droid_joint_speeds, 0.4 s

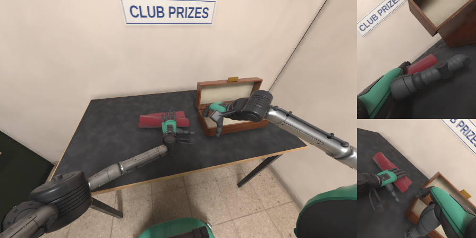R joints 19 66 -17 135 44 -71 42, 450 -230 149, 9 1 -100, 99 14 9, 89, tips 14 -5 124, 24 98 126, 6 98 125, -10 41 66, -21 39 60. L joints 53 7 -82 70 -25 -55 91, 601 -85 -28, 52 -6 -85, -84 11 -52, 96, tips 123 -8 36, 27 -143 96, 5 -154 102, -18 -145 97, -40 -124 84. Torso joints 243. Base. Camera 138 -17 518, 69 -16 -70, -19 -98 2

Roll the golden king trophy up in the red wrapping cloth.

[-0.01, 0.01, 0.01, 0.01, 0.00, 0.00, 0.01, 0.08, 0.000, 0.000, 0.000, 0.000, 0.000, 0.000, 0.000, 0.000, 0.000, 0.000, 0.000, 0.000, 0.000, 0.000, 0.000, 0.17, -0.23, 0.11, -0.49, 0.08, 0.29, -0.08, 0.00, 0.000, 0.000, 0.000, 0.000, 0.000, 0.000, 0.000, 0.000, 0.000, 0.000, 0.000, 0.000, 0.000, 0.000, 0.000, 0.000, 0.000, 0.000, 0.000]
